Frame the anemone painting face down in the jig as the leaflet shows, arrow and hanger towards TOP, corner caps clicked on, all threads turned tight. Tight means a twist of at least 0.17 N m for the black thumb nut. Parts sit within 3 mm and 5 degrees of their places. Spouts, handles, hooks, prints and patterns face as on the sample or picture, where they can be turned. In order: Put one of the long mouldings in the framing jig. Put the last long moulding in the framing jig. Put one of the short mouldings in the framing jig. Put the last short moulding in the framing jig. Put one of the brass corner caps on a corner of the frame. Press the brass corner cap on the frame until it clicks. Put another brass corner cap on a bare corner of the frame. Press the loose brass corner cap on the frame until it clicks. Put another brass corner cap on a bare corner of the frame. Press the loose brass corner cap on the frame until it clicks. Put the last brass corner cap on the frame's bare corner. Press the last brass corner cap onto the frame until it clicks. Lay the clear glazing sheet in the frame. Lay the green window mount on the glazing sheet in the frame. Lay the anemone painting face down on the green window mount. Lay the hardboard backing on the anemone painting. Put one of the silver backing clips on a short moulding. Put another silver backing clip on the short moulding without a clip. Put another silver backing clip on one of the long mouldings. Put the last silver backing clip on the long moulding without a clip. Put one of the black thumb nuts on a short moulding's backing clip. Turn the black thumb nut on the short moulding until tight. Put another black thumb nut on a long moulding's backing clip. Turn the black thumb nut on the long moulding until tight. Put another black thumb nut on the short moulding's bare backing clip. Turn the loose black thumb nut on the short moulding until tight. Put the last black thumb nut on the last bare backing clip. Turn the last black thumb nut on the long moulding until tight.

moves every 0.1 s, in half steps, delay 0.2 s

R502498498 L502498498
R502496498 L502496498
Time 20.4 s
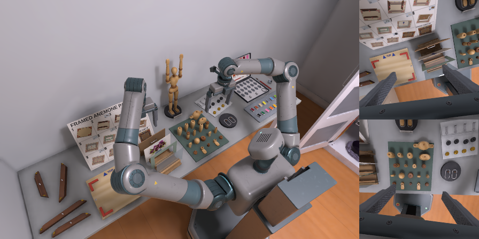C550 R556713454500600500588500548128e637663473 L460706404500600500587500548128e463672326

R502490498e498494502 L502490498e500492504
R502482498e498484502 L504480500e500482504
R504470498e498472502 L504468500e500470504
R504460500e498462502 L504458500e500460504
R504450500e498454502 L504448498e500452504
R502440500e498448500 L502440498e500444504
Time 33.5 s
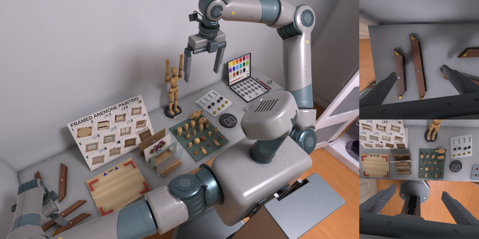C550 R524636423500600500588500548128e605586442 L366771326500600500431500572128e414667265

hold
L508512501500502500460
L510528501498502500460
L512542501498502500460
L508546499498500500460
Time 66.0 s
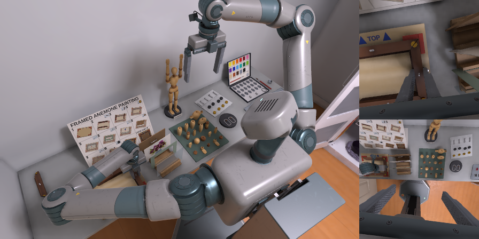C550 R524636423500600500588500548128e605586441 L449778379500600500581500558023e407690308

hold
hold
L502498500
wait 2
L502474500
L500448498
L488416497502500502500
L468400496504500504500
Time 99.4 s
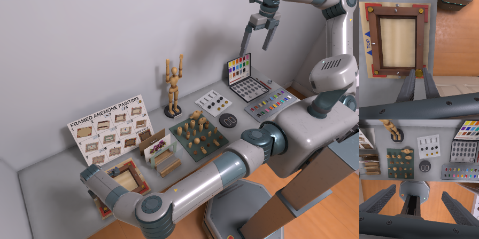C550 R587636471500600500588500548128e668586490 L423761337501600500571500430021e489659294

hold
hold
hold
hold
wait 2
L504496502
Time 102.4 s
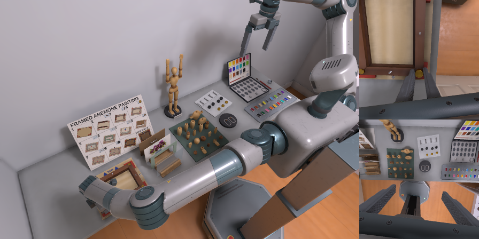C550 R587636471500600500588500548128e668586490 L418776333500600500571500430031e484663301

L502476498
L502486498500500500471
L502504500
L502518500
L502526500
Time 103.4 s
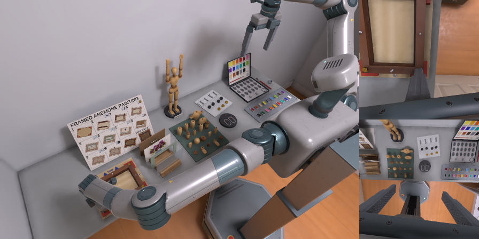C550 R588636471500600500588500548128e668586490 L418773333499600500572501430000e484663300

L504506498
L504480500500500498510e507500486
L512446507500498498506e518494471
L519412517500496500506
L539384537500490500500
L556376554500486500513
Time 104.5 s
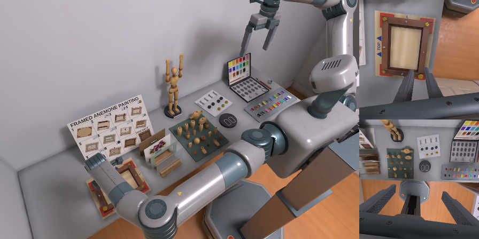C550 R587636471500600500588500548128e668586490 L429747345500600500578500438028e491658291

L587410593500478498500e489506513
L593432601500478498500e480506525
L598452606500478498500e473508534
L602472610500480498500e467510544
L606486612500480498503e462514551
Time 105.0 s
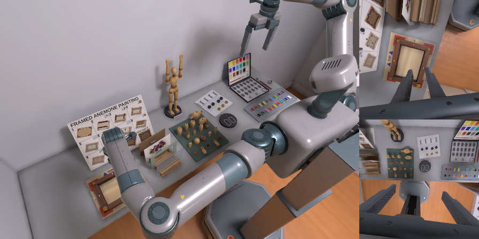C550 R587636471500600500588500548128e668586490 L444730363499600500586500450034e491658291

L608494614502480498500
L608496614502480498500
L606498614502480498500
L606498614500480498500
L606498614500480500500
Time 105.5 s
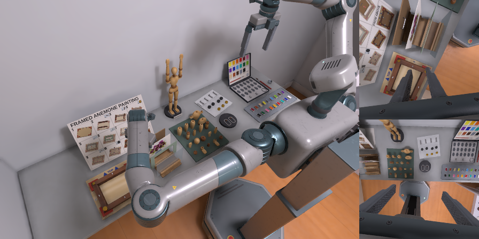C550 R587636471501600500588500548128e668586490 L464727385500600500592500462037e484660301

L608498614500480500500
L608498616500480500500
L606498614500480498500e456522637
L606498614502480498500
L606496614502480498500
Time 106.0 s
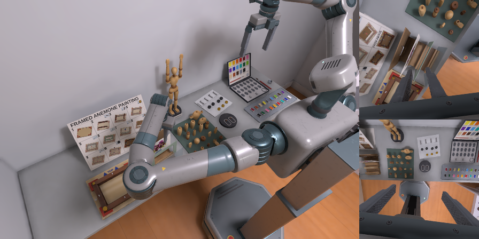C550 R587636471501600500588500548128e668586490 L484728408499600500597500475037e474665322

L608496614502480500500
L608498614500480500500
L608498614500480500500
L606498614500480500500e509512671
L606498614502480500500
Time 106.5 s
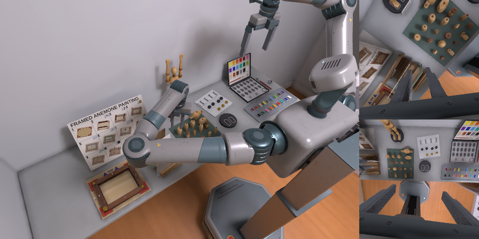C550 R587636471501600500588500548128e668586490 L504727431500600500599500488037e467669352

L606498614502480500500
L608498612502480500500
L606498614500480500500
L606498614500480500500
L606498614502480498500
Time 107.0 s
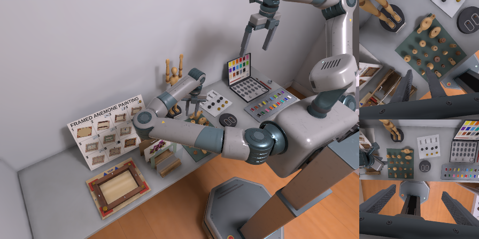C550 R587636471501600500588500548128e668586490 L524728454500600500600500502037e471671385

L608502614502480498500e574504640
L606508612502480500500e578502632
L604524610502480500500
L600542606502480500500
L593564599502480500500
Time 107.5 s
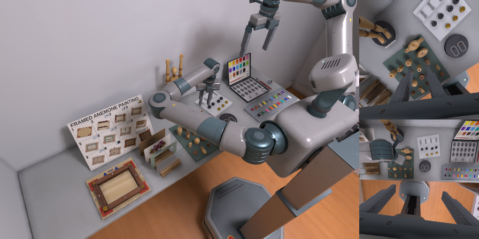C550 R587636471501600500588500548128e668586490 L543728476500600499599500515037e483672414

L585582593502478500500
L578598584502480500500
L574606580502480500500
L571612575502480500500
L571614575502480500500
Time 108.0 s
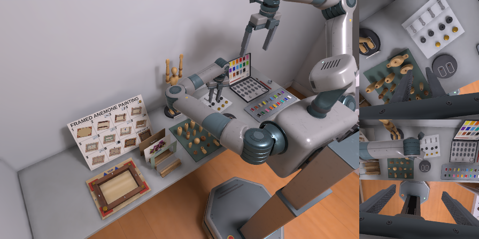C550 R587636471500600500588500548128e668586490 L561742496500600499596500529037e500679434

L567612573502480500500e593558549
L563608571502482500500
L554592560504484500500
L543574547504488500500
L526546528
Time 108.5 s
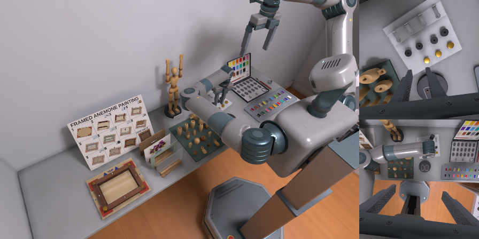C550 R587636471500600500588500548128e668586490 L574764511500600499591501542037e518691445

hold
L504508502502498500500
hold
L500500498
hold
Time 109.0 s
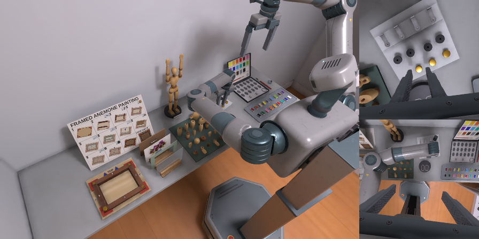C550 R587636471500600500588500548128e668586490 L578772516500600500589500546037e527696449

L498500498
L498512498
L498528498500500500497
L500540498
L500542498500500500492
L500538496
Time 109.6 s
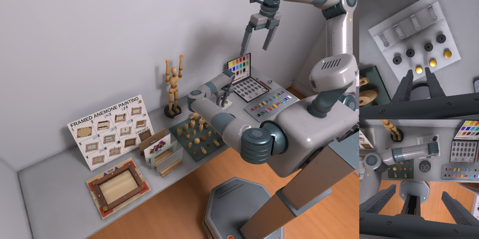C550 R587636471500600500588500548128e668586490 L578774516500600500589500546034e527697448

L500532496
L500522498
hold
hold
L500502498500500500474
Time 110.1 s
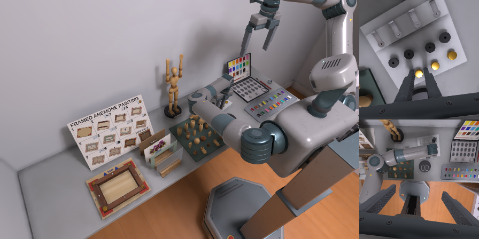C550 R587636471500600500588500548128e668586490 L578781516500600500589500546026e529701448

hold
hold
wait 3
L500476498
L496450496
L483414485500498500500e464454499
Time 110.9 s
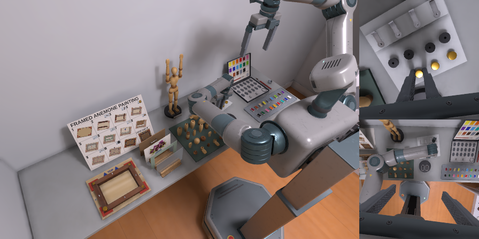C550 R587636471500600500588500548128e668586490 L578781516500600500589500546021e529701447

L466390471500496500500e443442490
L447380454500494500500e422436476
L434378443500492500500
L425380436500492500500
L419380432498490500500
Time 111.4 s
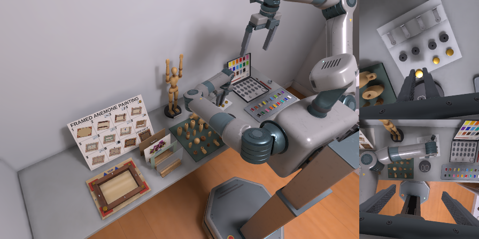C550 R587636471500600499588500548128e668586490 L574767513500600500588500547021e521694446

L417380432498490500500
L417382430498490500500
L413390427498490500500
L406400423498490500500e417442428
L396420416498490500500
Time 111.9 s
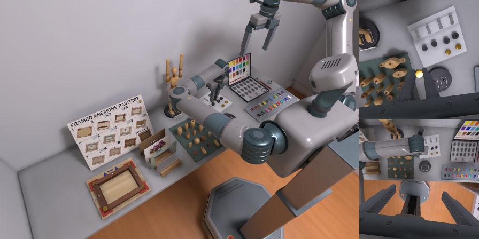C550 R587636471500600499588500548128e668586490 L559744500500600501585500553021e503682436

L390436410498488500500
L385460403498488500500
L381476401498490500500
L379488401498490500500
L379496401498490500500
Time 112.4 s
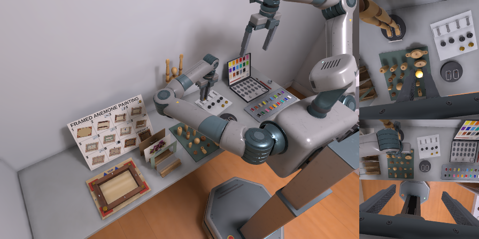C550 R587636471500600499588500548128e668586490 L539728484500600501581499559021e486674418

L379496401498490502500
L379498401500490502500
L379498401500490502500e456488362
L381498401500490500500
L381498401500490500500
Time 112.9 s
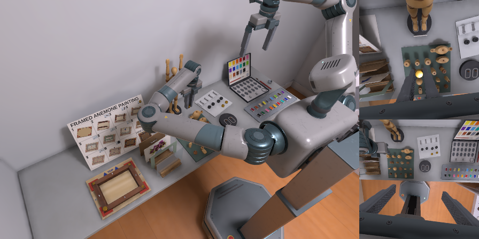C550 R587636471500600500588500548128e668586490 L515727465500600500577500564021e473673392

L381498401498490500500
L381498401498490502500
L381496401498490502500
L381496401500490502500
L381496401500490502500
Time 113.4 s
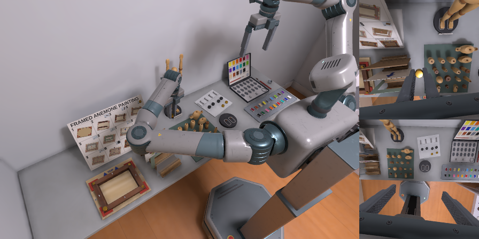C550 R587636471500600500588500548128e668586490 L492727445501600500573499569021e468671364

L379496401500490502500
L379496401500490500500
L379498401500490500500
L379498401500490502500
L381498401500490502500
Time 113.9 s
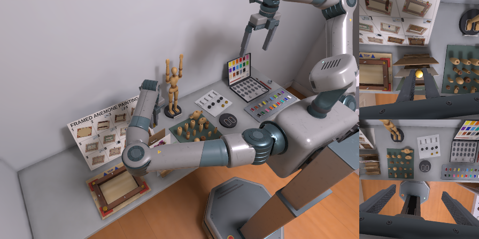C550 R587636471500600500588500548128e668586490 L468727426500600500568500573021e469669341

L381496401500490502500
L381496401500490502500
L379498401500490502500
L379504401498490502500
L381512403498490502500
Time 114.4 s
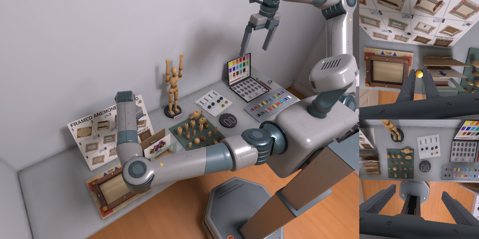C550 R587636471500600500588500548128e668586490 L444727407501600501563499578021e472666326

L385530405498490502500
L390548410500490502500
L400570416500490502500
L406588421500488504500
L413602427500488504500e492520521
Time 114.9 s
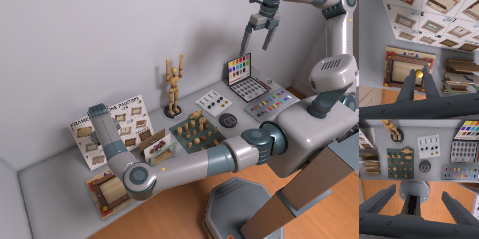C550 R587636471500600500588500548128e668586490 L421731388501600500557499582021e474666321

L417610432500490504500e487526537
L421610436500490502500e486530551
L424606438500490502500
L436590449
L451572458500494504500
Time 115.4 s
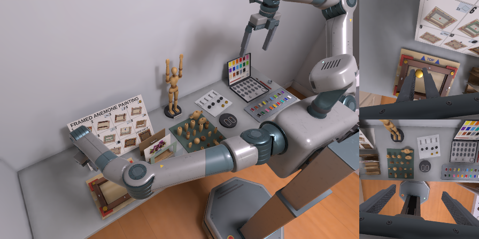C550 R587636471500600500588500548128e668586490 L404751373501600500551499586021e472670325

L470544476
L487522487
hold
hold
hold
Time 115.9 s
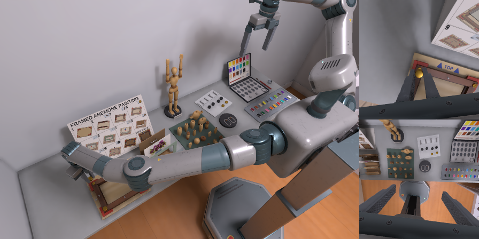C550 R587636471500600500588500548128e668586490 L394764366500600501548500588021e471675334

hold
L510514499
L514530495
L516544495
L510546497
L506540498
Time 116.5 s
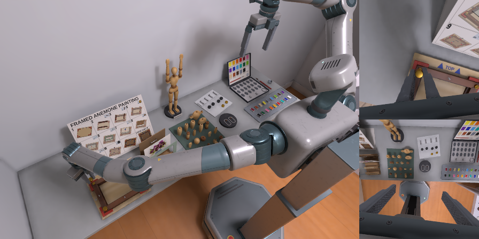C550 R587636471500600500588500548128e668586490 L394767365500600500548500588021e471676334

L504532498
L504522500
L502516498
L502508500
hold
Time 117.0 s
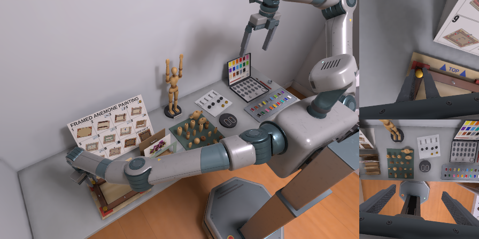C550 R587636471500600500588500548128e668586490 L395775365500600500548500588021e471680335

hold
hold
L502492500500500500510
L502482498500500500508
L502472498
